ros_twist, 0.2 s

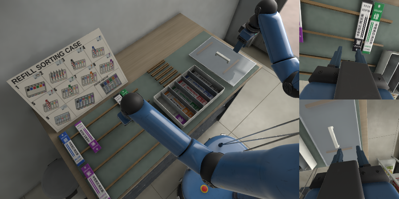R 376 -402 108, 10 -1 -99, -15 -99 0, 44. L 550 225 77, 26 -4 -96, -14 -99 0, 44. Base. Camera 246 395 830, 35 -34 -87, -76 -65 -5

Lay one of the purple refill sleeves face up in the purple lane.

right_twist: {linear: {x: 0.000, y: 0.000, z: 0.000}, angular: {x: 0.00, y: 0.00, z: 0.00}}
right_gripper: {position: 0.044}
left_twist: {linear: {x: 0.053, y: 0.270, z: -0.006}, angular: {x: 0.00, y: 0.00, z: 0.00}}
left_gripper: {position: 0.044}
cmd_vel: {linear: {x: 0.000, y: 0.000}, angular: {z: 0.00}}
